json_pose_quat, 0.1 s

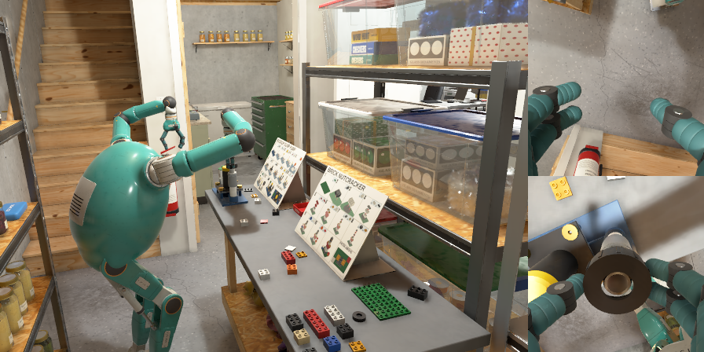R 467 -135 202, -1 -2 -100, -68 -73 2, 48, tips 0 -33 145, 12 32 146, -12 33 146. L 387 288 244, -1 0 -100, -98 20 1, 60, tips 0 39 145, 12 -38 147, -12 -38 147. Base. Camera -652 -1703 683, 62 74 -27, 76 -65 -3
{"right": {"position": [0.467, -0.135, 0.202], "rotation": [0.010, 0.930, -0.368, 0.000], "gripper": 0.048, "thumb": [0.000, -0.033, 0.145], "index": [0.012, 0.032, 0.146], "middle": [-0.012, 0.033, 0.146]}, "left": {"position": [0.387, 0.288, 0.244], "rotation": [0.004, 0.633, -0.774, -0.002], "gripper": 0.060, "thumb": [0.000, 0.039, 0.145], "index": [0.012, -0.038, 0.147], "middle": [-0.012, -0.038, 0.147]}, "base": [0.000, 0.000, 0.000]}

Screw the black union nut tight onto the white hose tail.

{"right": {"position": [0.467, -0.135, 0.197], "gripper": 0.033, "thumb": [0.000, -0.016, 0.141], "index": [0.012, 0.019, 0.144], "middle": [-0.012, 0.020, 0.144]}}
